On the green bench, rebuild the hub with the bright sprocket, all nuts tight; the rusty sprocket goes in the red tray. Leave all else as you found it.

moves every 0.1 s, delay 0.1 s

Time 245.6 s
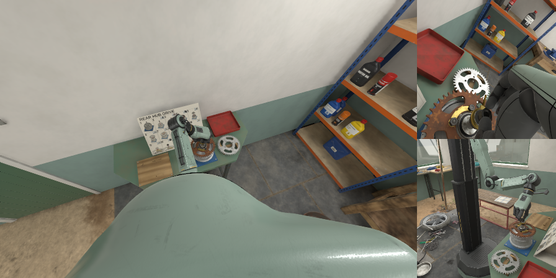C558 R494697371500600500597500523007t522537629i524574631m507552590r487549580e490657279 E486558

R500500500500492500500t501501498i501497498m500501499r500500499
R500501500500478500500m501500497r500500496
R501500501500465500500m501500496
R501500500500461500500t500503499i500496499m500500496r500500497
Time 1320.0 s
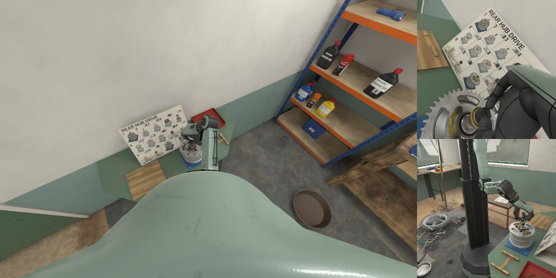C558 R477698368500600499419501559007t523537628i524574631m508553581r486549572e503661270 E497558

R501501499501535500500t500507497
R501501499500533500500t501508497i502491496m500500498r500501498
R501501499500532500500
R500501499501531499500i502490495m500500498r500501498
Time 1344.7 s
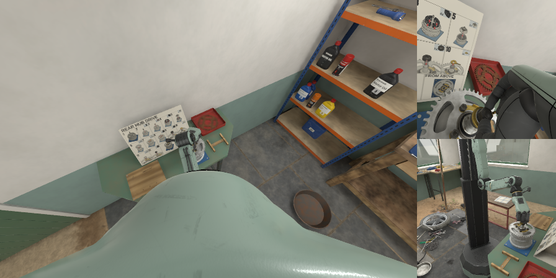C558 R478700368500600500522500597009t522535628i524572631m508552589r486548580e499663257 E497558

R500499499500503500500t501509497i502492496
R500500499499516500500i502491495m500500496r500500497
R500500499499528500500t502511495i502488493m500500496r500500497
R499500499500535500500t502513494i502486492m500500496r500500497
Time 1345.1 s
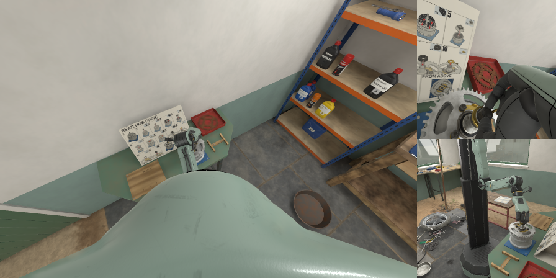C558 R478699367500600500538500593007t521536629i525573631m508552584r486549575e497663260 E497558

R499500499500537499500t503514493i502485491m500500496r500501497
R500500500500525499500t504516492i503483490m500500496r500501497
R500500500499510500500t505518491i504481489m500500497r500501497
Rt506520490i504480488m500501497r500501497
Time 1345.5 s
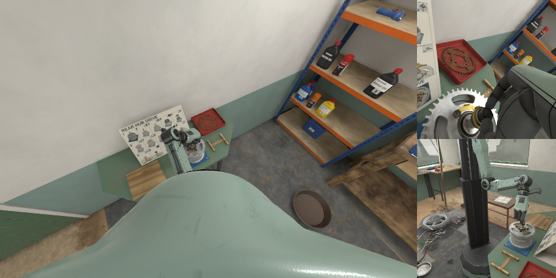C558 R478699367500600501573500569007t519536629i524573631m508552579r486549571e493661266 E497558

hold
Rt505517492i503483490m500501499
Rt501508497i500492496m500500501
Rt499500500i499500500m500499501r500500501
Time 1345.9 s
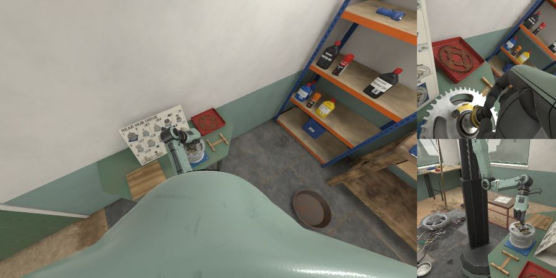C558 R478699367500600500573500568008t520536629i526573631m508553577r486550568e493661267 E497558

Rt499499500i499501500
Ri499501500
Rt500498500i499501500
Rt501497500i499502500
Rt501495500i499504499
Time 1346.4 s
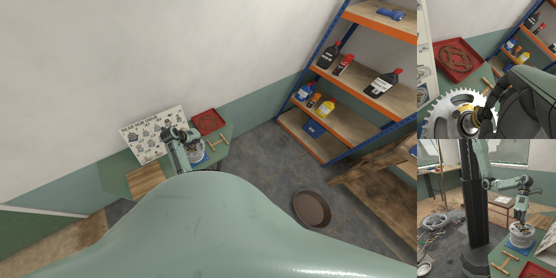C558 R478699367500600500573500568010t518534629i524575631m508552577r486550569e493661267 E497558

hold
Rt501499500i499503500m500500504r500499504
Rt502502500m500500507r500499506
Rt502503500m500500507r500499507
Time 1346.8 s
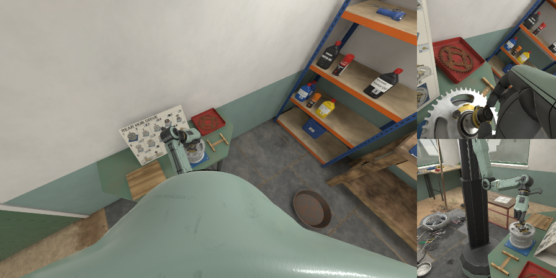C558 R478699367500600500573500568016t520530629i523579631m508552580r486550572e493661266 E497558

Rm499501507r500499506
R500498500t501501500
R500496500m500501503
R500493500
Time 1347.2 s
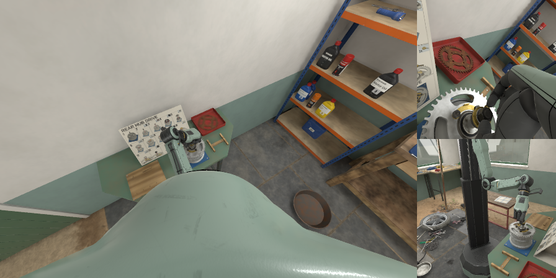C558 R478699367500600500573500568015t522533629i523580631m508552588r487548579e493661267 E497558

R500491500m500500501
R500492500
R500493500r500500501
hold
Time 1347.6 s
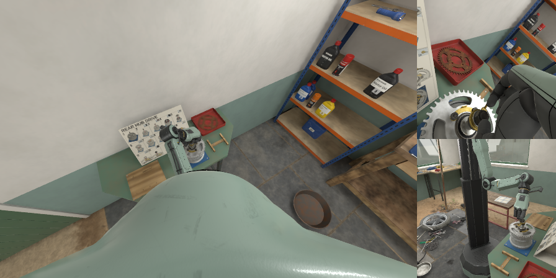C558 R478696367500600500573500568014t522533629i523580631m508552589r487548579e492661267 E497558

hold
hold
R500496500t501497500i500502500m500500501
R500491500t500494500i499506500
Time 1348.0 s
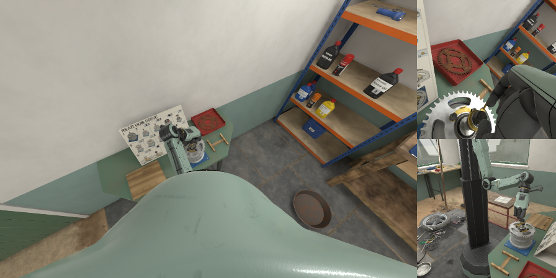C558 R478695367500600500573500568014t522533629i523580631m508552589r487548580e492661268 E497558

R500488499500498500500t500491500i499509499
R501487497500496500500t498490504i498510504
R502488495500492500500t496489510i498510510
R502490492500488500500t496491512i499505510
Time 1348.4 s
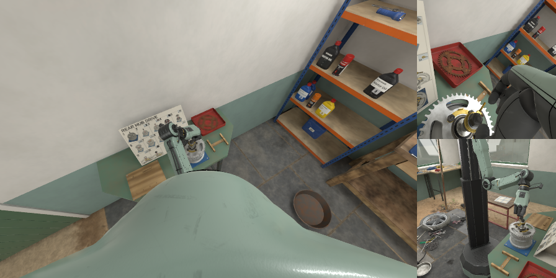C558 R478689366500600500570500571030t521522632i521591634m508552590r487548580e493661266 E497558

R502490488500483500500t499495508i499504507
R503490486500479500500t500499503i499502503
R504490484500476500500t500500501
R504489483500475500500t500499500
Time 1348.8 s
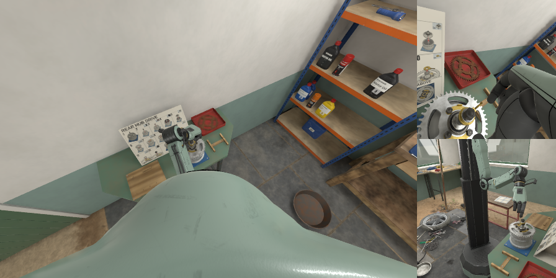C558 R479685361500600500547500588040t519515642i520597643m508552590r487548580e498663257 E497558

R504488483500475500500t501499500
R504489483500475500500
R503490483500475501500
R503490484500476501500
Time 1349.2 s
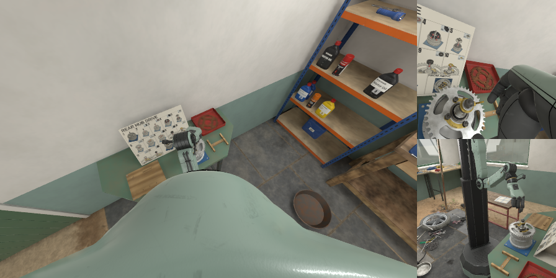C558 R481680353500600500510500600041t520515642i519597643m508552590r487548580e502664249 E497558

R504491485500478500500
R503492487500481500500
R502494489499484500500
R502495491499486500500
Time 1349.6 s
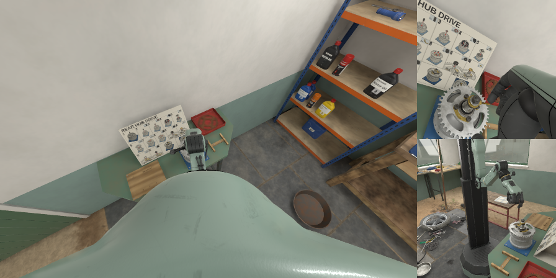C558 R482676347500600501478499597041t520515642i519597643m508552590r487548580e503664245 E497558

R502499494500489500500
R502502496500493500500
R501504497499496500500
R500505498499498500500
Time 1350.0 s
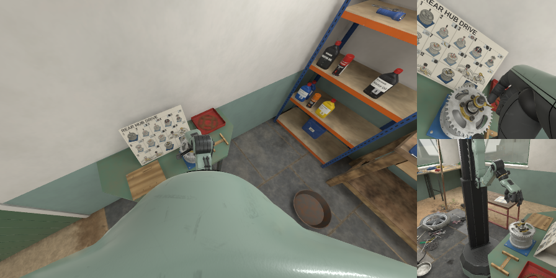C558 R482676344500600501464500593041t520515642i519597643m508552590r487548580e503664245 E497558

R500504499
hold
hold
hold
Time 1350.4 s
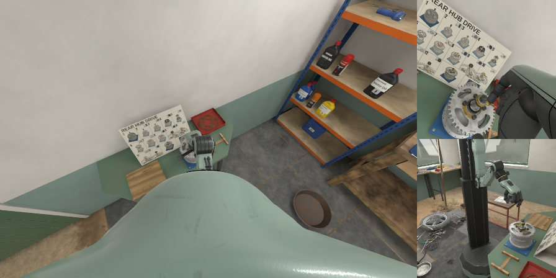C558 R483677344500600500462500593041t520515642i519597643m508552590r487548580e503664244 E497558

hold
hold
hold
hold
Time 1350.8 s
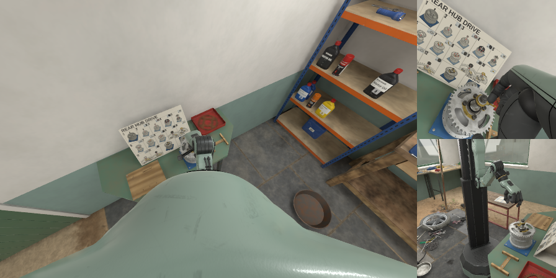C558 R483677344500600500463500593041t520515642i519597643m508552590r487548580e503664244 E497558

hold
hold
hold
hold
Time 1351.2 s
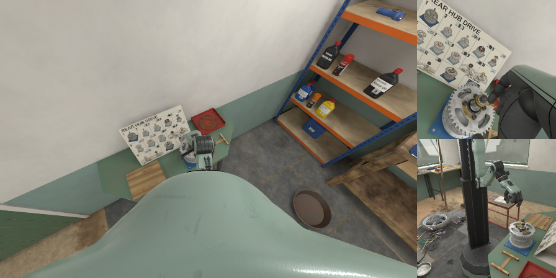C558 R483677344500600500463500593041t520515642i519597643m508552590r487548580e503664244 E497558

done
